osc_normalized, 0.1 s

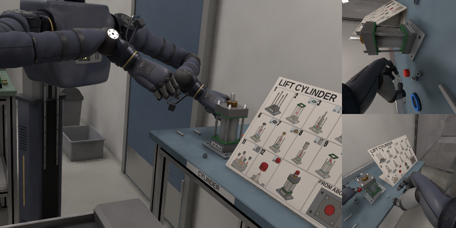R 497 -61 200, 11 68 -72, 99 -16 1, 12, tips 15 28 125, 15 66 126, 6 43 74, -10 40 66, -21 39 59. L 535 273 59, 36 64 -68, -90 42 -9, 13, tips 17 -27 106, 17 -67 108, 6 -43 74, -10 -40 66, -22 -39 60. Base. Camera 1055 -956 427, -51 82 -26, 84 54 9

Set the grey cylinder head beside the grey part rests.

[-0.005, -0.008, 0.008, 0.007, -0.002, -0.007, 0.76, 0.000, 0.000, 0.000, 0.000, 0.000, 0.000, 0.000, 0.000, 0.000, 0.000, 0.000, 0.000, 0.000, 0.000, 0.000, -0.003, 0.000, -0.010, 0.000, 0.000, 0.000, 0.73, 0.000, 0.000, 0.000, 0.000, 0.000, 0.000, 0.000, 0.000, 0.000, 0.000, 0.000, 0.000, 0.000, 0.000, 0.000, 0.000, 0.000, 0.000]
